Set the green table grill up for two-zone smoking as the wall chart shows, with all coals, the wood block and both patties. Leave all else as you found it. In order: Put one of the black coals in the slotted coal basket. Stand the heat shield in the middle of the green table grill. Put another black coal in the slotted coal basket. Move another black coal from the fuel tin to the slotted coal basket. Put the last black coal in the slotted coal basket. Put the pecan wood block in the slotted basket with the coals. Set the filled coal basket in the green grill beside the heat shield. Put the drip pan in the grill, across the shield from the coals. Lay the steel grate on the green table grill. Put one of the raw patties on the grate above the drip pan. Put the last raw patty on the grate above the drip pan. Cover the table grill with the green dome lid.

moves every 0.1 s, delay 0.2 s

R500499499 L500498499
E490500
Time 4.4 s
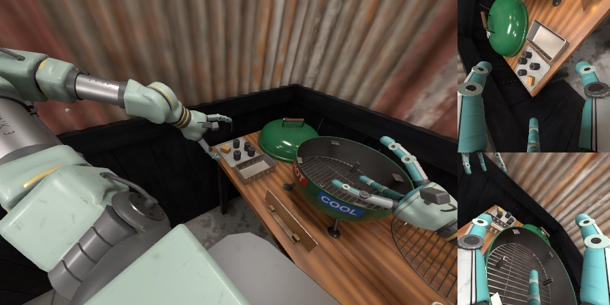C541 R580568314461507592590480540142t500418647i571541647m429541647e611605204 L483578364550574545517542411142t500582647i571459647m429459647e391511314 E543541

E465499
R500498498 E431499
L500499498 E400499
E381498
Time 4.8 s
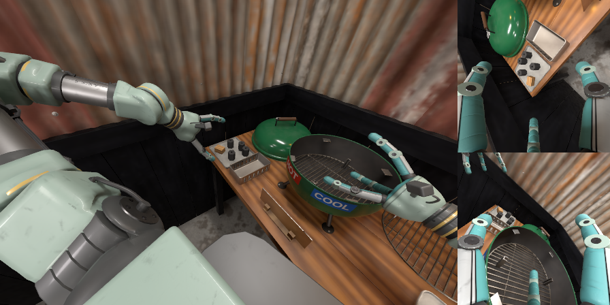C541 R569568324450507587584480550142t500418647i571541647m429541647e613605218 L466578362544574551528542414142t500582647i571459647m429459647e381511301 E536541

L500499498 E379498
E395498
E427499
hold
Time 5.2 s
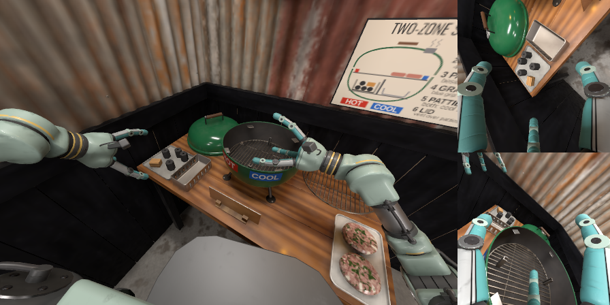C540 R515568347415507552550480584142t500418647i571541647m429541647e604606276 L406578331515574565565542437142t500582647i571459647m429459647e361512237 E508540

hold
hold
hold
hold
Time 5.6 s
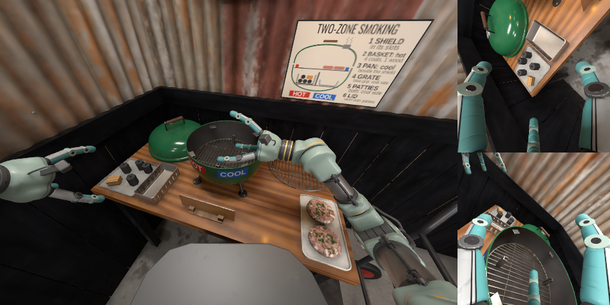C540 R498568349409507540538480590142t500418647i571541647m429541647e596606290 L393578318505574567573542447142t500582647i571459647m429459647e361512218 E500540

hold
R499499497500500499500t500501500i499500500m501500500 L500499500499500501500t500499500i499501500m501501500
R494499491500499492500t500509500i492496500m508496500 L493503503495502506500t500491500i492505500m508505500
R487498483499497485500t500512500i490494500m510494500 L484508508491505512500t500488500i490506500m510506500
R483498477499496480500t500511500i491494500m509494500 L473515513488507515500t500489500i490505500m510505500
R480499474499496479500t500508499i491495499m509495499 L465520517486508515500t500492500i490505500m510505500
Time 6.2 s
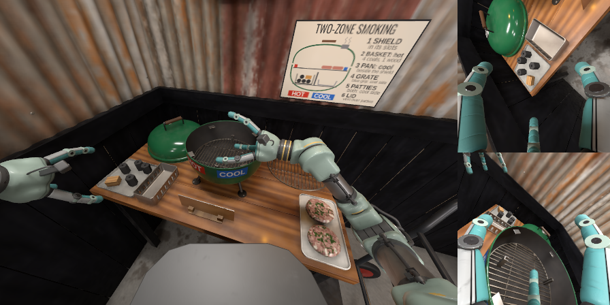C540 R497569347409513539536478591136t500424647i566538647m434538647e596601293 L391579319503577564571544444136t500576647i566462647m434462647e361509223 E500540

R479500472499495478500t500506500i491495500m509495500 L460523519486508515500t500494500i490505500m510505500
R478499471498494478500t500505500i491495500m509495500 L460523520486508514500t500495500i491506500m509506500
R478499471498494479500t500506500i490494500m510494500 L463522518485508514500t500495500i491506500m509506500e500506542
R478499471498493479500t500507500i490494500m510494500 L467518516485508513500t500493500i490506500m510506500
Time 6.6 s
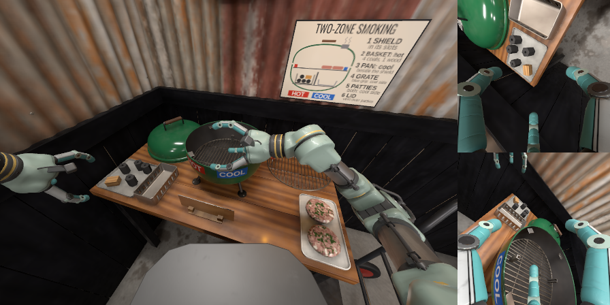C540 R489569337414538534524471593111t500435647i554531647m446531647e594585305 L377588325493587549555545430110t500565647i553469647m447469647e361508236 E500540

R478500471498493479500t500508500i490494500m510494500 L476513512485509512500t500492500i490506500m510506500
R478499472498493479500t500508500i490494500m510494500 L484508508485511512500t500491500i490506500m510506500
R478499471497492480500t500508500i490494500m510494500e462451522 L493503504486524514500t500492500i490506500m510506500
R478499472497492480500t500508500i490494500m510494500 L498500501488538515500t500492500i489506500m511506500
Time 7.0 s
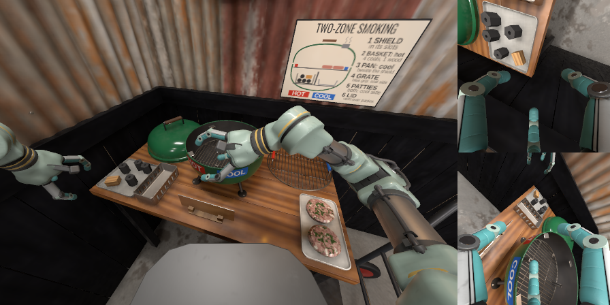C540 R481570327425561526507469595087t500444647i542524647m458524647e585565315 L366595330483593533540537416086t500556647i542476647m458476647e364508251 E500540

R478500471496491480500t500509500i489494500m511494500 L500498499489547514500t500492500i490506500m510506500
R478499472496491480500t500512500i489494500m511494500 L500498498490550514500t500489500i495503500m505503500
R481499476496491480500t500512500i490494500m510494500 L501498498489550514500t500488500i496502500m504502500
R485499483497489481500t500512500i495497500m505497500 L502498499489550515500t500487500
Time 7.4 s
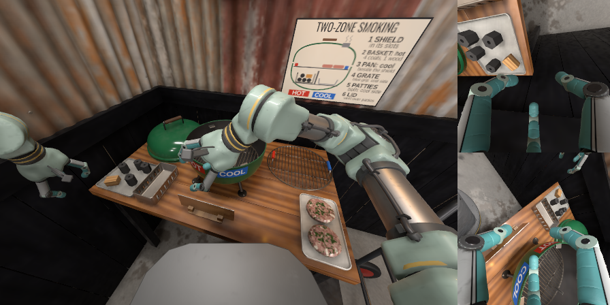C540 R472571316441580516489474596061t500455647i530517647m470517647e569546321 L364595331479594527489525404061t500546647i530483647m470483647e363511252 E500540

R493499490506478486500t500512500i497498500m503498500e471487502 L502498499489550515500t500495498i491505497m509505497
R498499496514465492500t500503499i495497498m505497498e482508503 L502498499490548514500t500497500i499500500m501500500
R501499498519457496500t500509497i486492494m514492494e490521504 L501498499493533510500t500498500
R501499499521455497500t500502499i498499499m502499499 Li503498501m497498501
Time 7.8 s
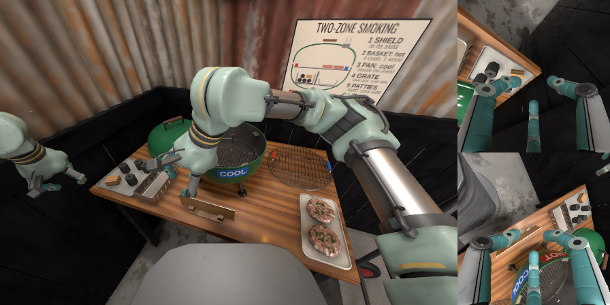C540 R468572310458591507464476590039t500470647i523513647m477513647e558539322 L364596331479594527430505429044t500534646i524486646m476486646e360516251 E500540

R501499499522454497500t500509498i493496497m507496497
R501499499522454497500t500499502i507504503m493504503e490523502
R501499499521454497500t500500501i501501501m499501501
R501499499521454497500t500498502i507504503m493504503
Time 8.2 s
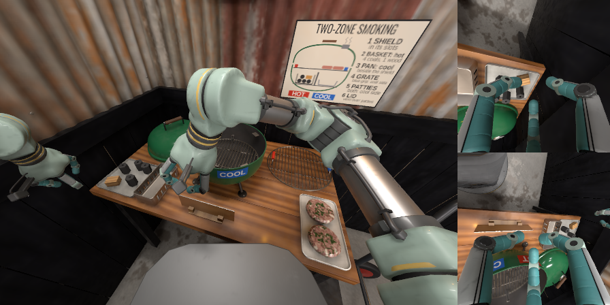C540 R468572310458591507421460546023t500476645i515509644m485509644e554546323 L364596331479594527416497446047t500532647i527484647m473484647e359517250 E500540

R501498499521454497500e487520500
R501498498520457497500
R501499499514471498500
R501499499
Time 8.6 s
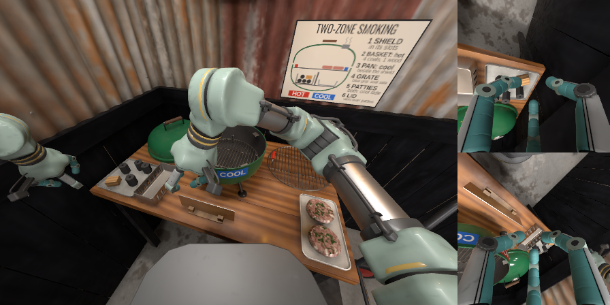C540 R468572310458591506410460482034t500474647i521512647m479512647e550554323 L364596331479594527416497445047t500532647i527484647m473484647e360517250 E500540

hold
hold
hold
R501499499500500500500
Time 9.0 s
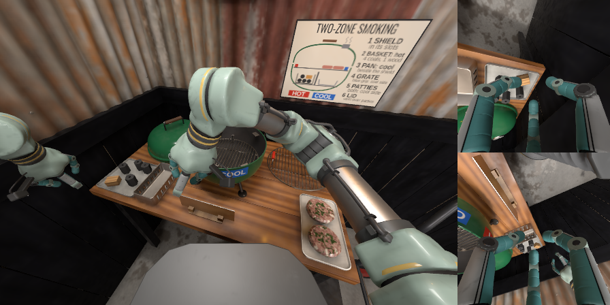C540 R468572310458590507415463463035t500474647i522513647m478513647e550555323 L364596331479594527416497445047t500532647i527484647m473484647e360517250 E500540

L502498498
L502497497
hold
hold
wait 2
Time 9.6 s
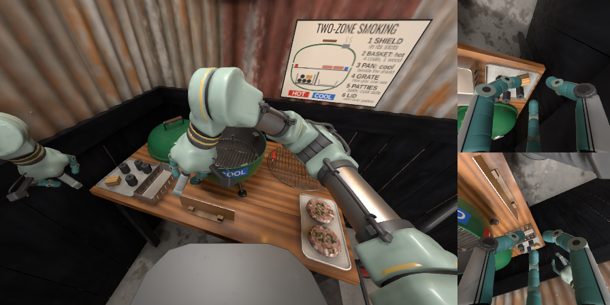C540 R468572310458591507415463463035t500474647i522513647m478513647e550555323 L365595331479594527416497445047t500532647i527484647m473484647e360517250 E500540

B504499491
B511498475
R502499501 B518497459
B521496453
B518496458
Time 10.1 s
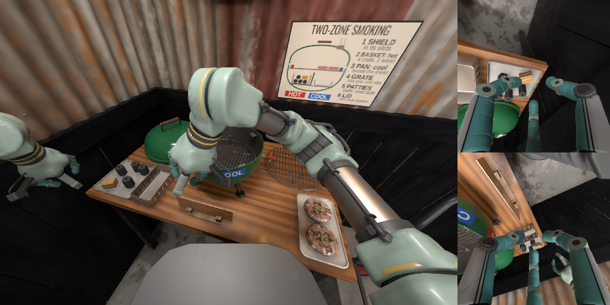C540 R468572311458591507415464463035t500474647i522513647m478513647e553555325 L365595332479594528416498445047t500532647i527484647m473484647e361517256 E500540

B511497474
hold
hold
hold
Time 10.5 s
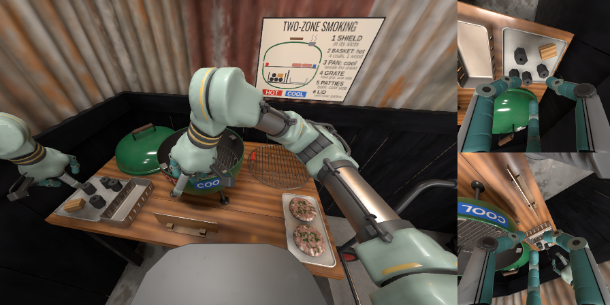C541 R468572309458590506415463463035t500474647i522513647m478513647e549554321 L364596330478594527416496445047t500532647i527484647m473484647e359516247 E500540

hold
hold
hold
hold
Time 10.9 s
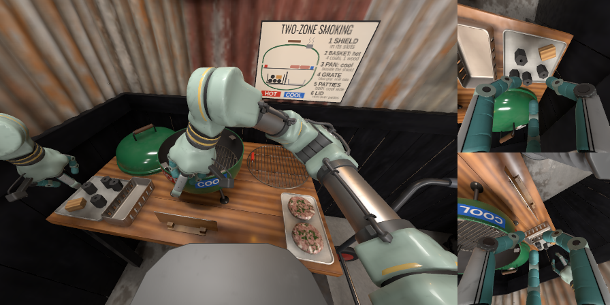C540 R468572310458591507415463463035t500474647i522513647m478513647e550555324 L365595331479594528416497445047t500532647i527484647m473484647e360517251 E500540

hold
hold
hold
hold
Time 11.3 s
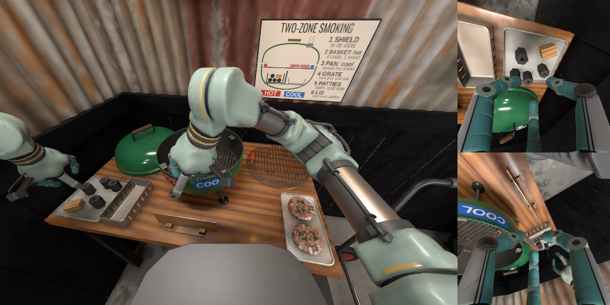C540 R468572310458591507415463463035t500474647i522513647m478513647e550554323 L364595331479594527416497445047t500532647i527484647m473484647e359517250 E500540

hold
L500498498
L496497496501500501500
L492497493502499502500e494510492
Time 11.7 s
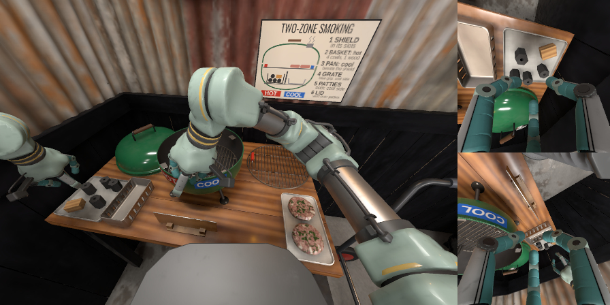C540 R468572310458591507415463463035t500474647i522513647m478513647e550555323 L365595331479594527416497445047t500532647i527484647m473484647e360517250 E500540

L487497491502498503500e491517487
L485498489503498503500e489523484
L483499489504498504500e488529481
L484499491505499505500e488533482
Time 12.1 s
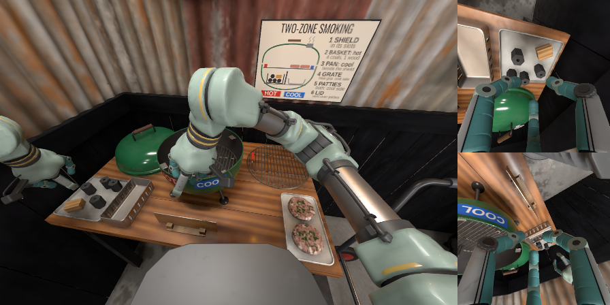C540 R468572310458591507415463463035t500474647i522513647m478513647e550555323 L361595329476593529417496444047t500532647i527484647m473484647e356522245 E500540

L487500494505499505500e489539486
L490500498506499506500e491541491
L495501503507500506500e493545496
L499499508508500507500e495546502
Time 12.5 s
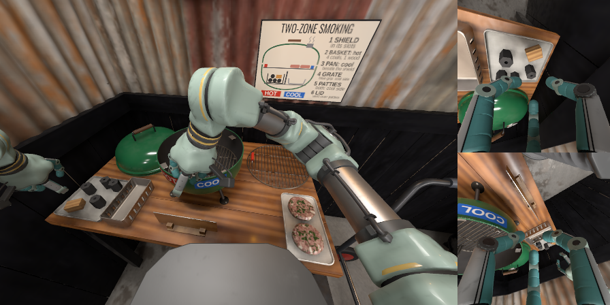C540 R468572310458591507415463463035t500474647i522513647m478513647e550555323 L355595327471589534418495443047t500532647i527484647m473484647e352536239 E500540

L503497512508501506500e497547508
L507494515508501506500e499546513
L509492516508502506500e502541515
L511489517508502506500e504534519
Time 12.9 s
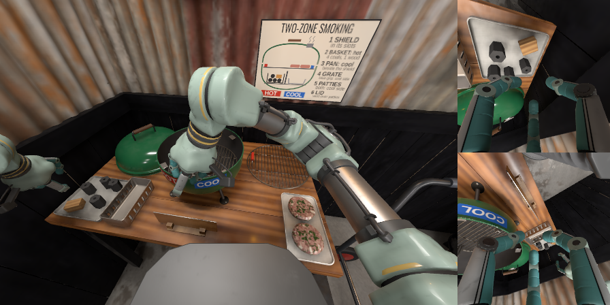C540 R468572310458591507415463463035t500474647i522513647m478513647e550555323 L354595331464583543418495442047t500532647i527484647m473484647e351552240 E500540

L510490515506501505500e504525518
L508491512505501504500e504519515
L506493507
hold
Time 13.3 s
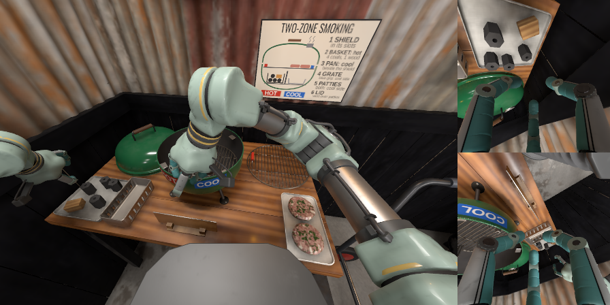C540 R468572310458591507415463463035t500474647i522513647m478513647e550554323 L357592337460576551418494443047t500532647i527484647m473484647e352561245 E500540

hold
L501498499
hold
hold
R501508499 L496508502496507499500
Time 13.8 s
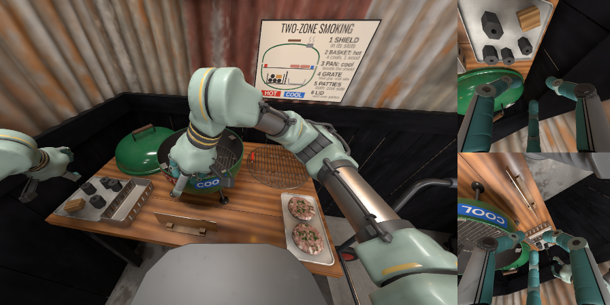C540 R468572310458591507415463463035t500474647i522513647m478513647e550555323 L358591339459575552417494444047t500532647i527484647m473484647e353563246 E500540

R501520499 L490519506491513498500
R500534499 L483532511489517497500
R500542499e498545494 L480540514489518496500
R500543499e499548492 L480543515489519496500
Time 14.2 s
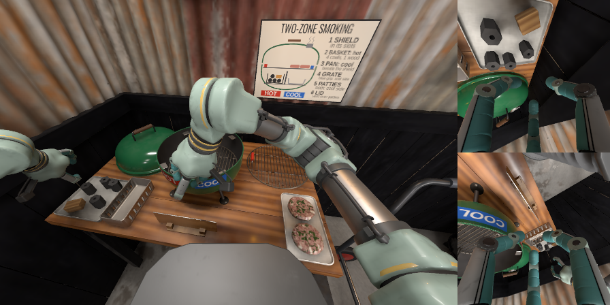C540 R468578310458591507415463463035t500474647i522513647m478513647e550561323 L355598341467580550411491456047t500532647i527484647m473484647e352563246 E500540

R500539498e499544491 L482539513490519496500
R501529499 L486529510491519496500
R501520499 L490519506492519496500
R501510499 L495508503495513498500
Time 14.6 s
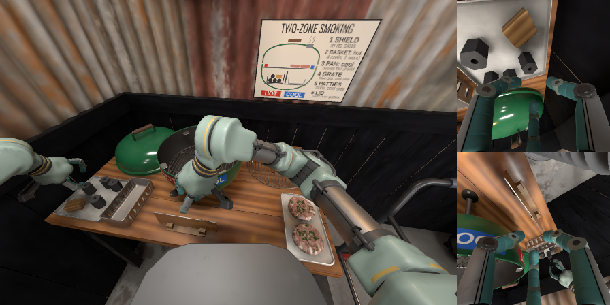C540 R467593310458591506415463463035t500474647i522513647m478513647e550576320 L348613346484588544402493480047t500532647i527484647m473484647e355572250 E500540

hold
hold
hold
hold
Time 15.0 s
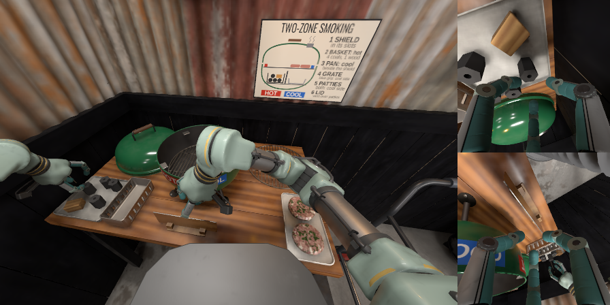C540 R467596310458591507415463463035t500474647i522513647m478513647e551579319 L347616348491590542401494492047t500532647i527484647m473484647e356574253 E500540

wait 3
R501498498
R502497498
hold
hold
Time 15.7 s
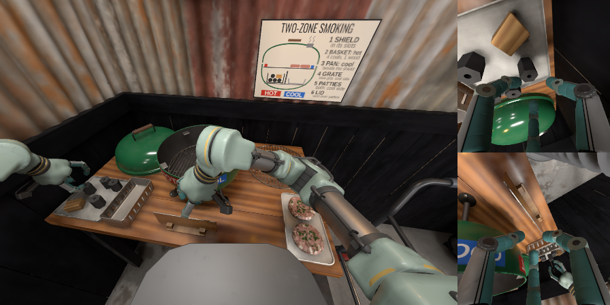C540 R467596310458591507415463463035t500474647i522513647m478513647e551579319 L347616348491590542401494491047t500532647i527484647m473484647e356574253 E500540

hold
R499509499 L500507500
R496520500 L500516501500501500500
R494532500e493536486 L500523501
R492537501e491542482 L500523500t500496500i496502500m504502500
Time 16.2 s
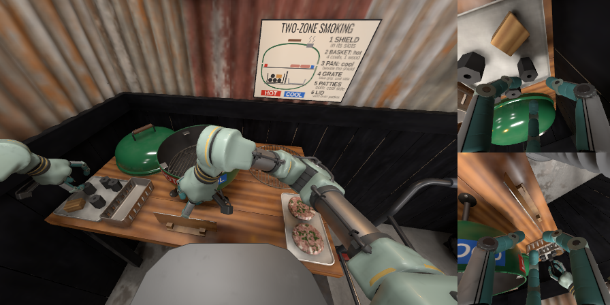C540 R467598310458591507415463463035t500474647i522513647m478513647e550582318 L347617348491590542401494491047t500532647i527484647m473484647e357576254 E500540

R492537500e491541480 L500520500t500495500i496503500m504503500
R491534500e491535481 L501516499t500495500i496503500m504503500
R492527500e491528483 L501508499t500495500i496503500m504503500
R492523501t500505500i496498500m504498500e490524485 Lt500495500i495503500m505503500
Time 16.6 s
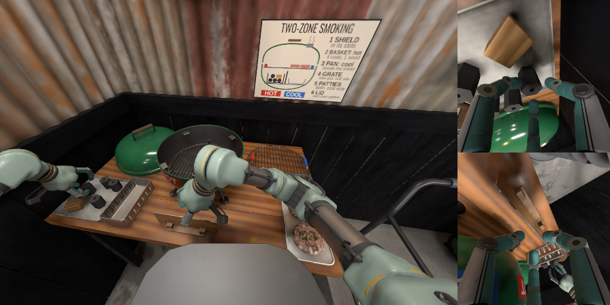C540 R464612311458591506415463463035t500474647i522513647m478513647e548596311 L347627348492591542400494492039t500528647i524486647m476486647e358579253 E500540

R493518501t500506500i495497500m505497500e491519487 Lt500495500
R494514500t500506500i495497500m505497500e492514490 Lt500496499i494503498m506503498
R496508500t500506500i495497500m505497500e495508494 L501499499t500487494i483510491m518510491
Rt500506500i495497500m505497500e497503497 Lt500478488i473516482m528516482
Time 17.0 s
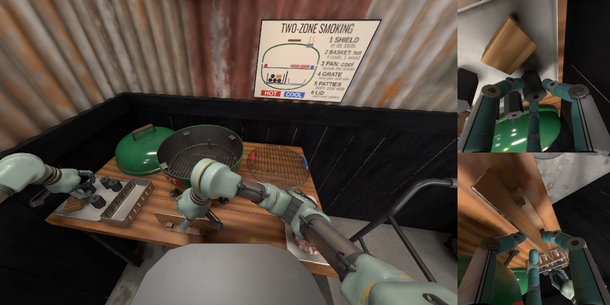C540 R461621311458591506415463463027t500479647i518511647m481511647e545604307 L347628348491590542400494492033t500524647i521488647m478488648e358580253 E500540

Rt500506500i495497500m505497500 Lt500476487i470517480m530517480
Rt500506500i495497500m505497500 Lt500477488i471517481
Rt500506500i495497500m505497500 Lt500478488
Rt500506499i495497499m505497499
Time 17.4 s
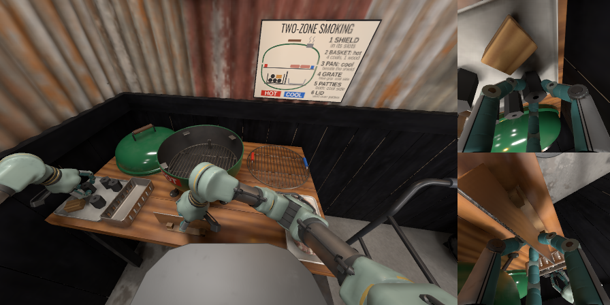C540 R460623312458591507415463463013t500486647i513508647m487508647e545605306 L347628348491590542400494492029t500522646i520488646m480488646e358580253 E500540

Rt500506499i494497499m506497499
Rt500506499i499499499m505497499
Rt500504497i493496496m505497497
Rt500513492i482489488m516491489
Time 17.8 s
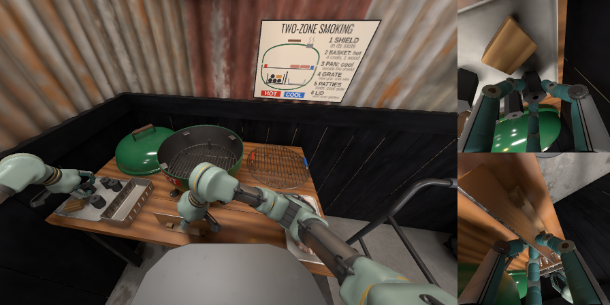C540 R460623311458591507415463463003t500492647i510506648m492504647e545605306 L347628348491590542400494492029t500522646i520488646m480488646e358580254 E500540

Rt500520486i472484478m525486479
Rt500523484i470482474m527485476
Ri470483475m526485477
Ri471483476
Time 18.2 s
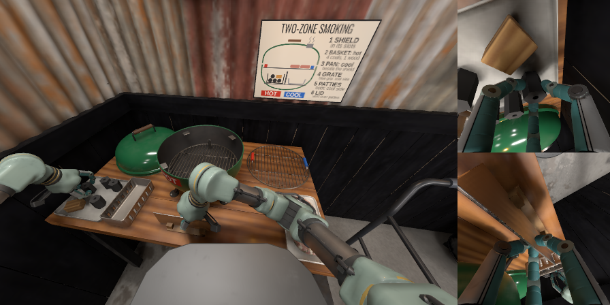C540 R460623311458591507415463463000t500494645i509505646m495503645e545605306 L347628348491590542400494492029t500522646i520488646m480488646e358580253 E500540

hold
hold
hold
R501497499
hold
Lm528518482
R501497499
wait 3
R501488499 L501486499
R501477499500501500500 L501472499
R501463499500503500500e496467521 L502457499
R502452499500506500500e494456524 L507453499500502500500
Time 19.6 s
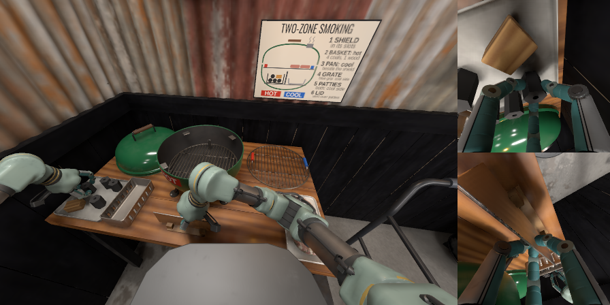C540 R460621311458591506415463463000t500494645i509505646m495503645e545602308 L347626348491591542400494492029t500522646i520488646m480488646e358578253 E500540

R502444498500509500500e494445526 L522461499500508500500
R501439499500511500500e493437525 L539473500500514500500
R501439498500511500500 L551488500500519500500
R501438499500512500500 L556496500500521500500
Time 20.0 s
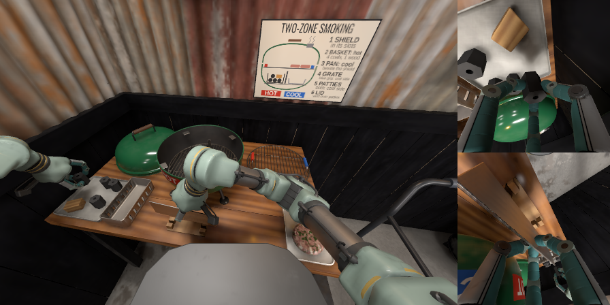C540 R460603311459591510412464470000t500494645i509505646m495503645e543582317 L351611348494590542400494498029t500522646i520488646m480488646e356573255 E500540

R502440503500513500500e498433512 L558500500500521500500
R502444509500516500500e498439506 L558501500500521500500e505508510
R504454517500518500500 L558501501500521500500e511517518
R505464524500519500500 L557501501500521499500e513520520
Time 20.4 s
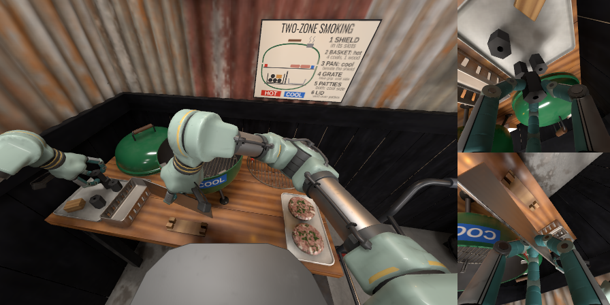C540 R460581312461591517408464485000t500494645i509505646m495503645e542556322 L372610349505591542403494524029t500522646i520488646m480488646e358575257 E500540

R506476530500520501500 L556502501500520499500
R506485534500521501500 L550501501500519500500
R507491536501521500500 L540500500500515500500
R507495537501520500500 L528499500500510500500
